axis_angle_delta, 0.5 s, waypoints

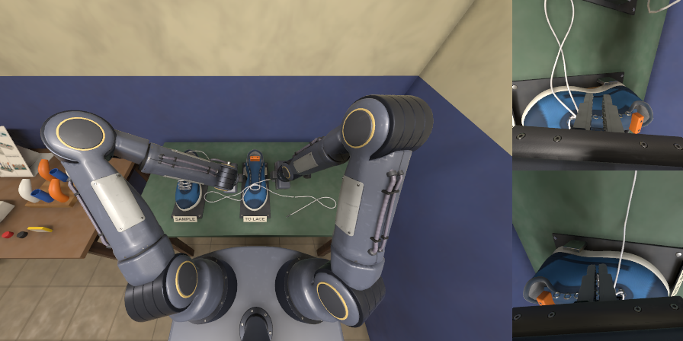R 473 -85 147, 39 20 -90, -92 -3 -40, 4. L 453 96 182, 53 0 -85, 85 0 53, 13. Base. Head 0 54. Camera 46 0 803, 59 0 -81, 0 -100 0

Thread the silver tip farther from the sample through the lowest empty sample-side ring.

right position: -1.6 -9.9 9.0; rotation: -0.69 0.64 -0.33 12.7; gripper: 0.0
left position: 1.9 -6.5 -3.2
base: 0.0 0.0 0.0
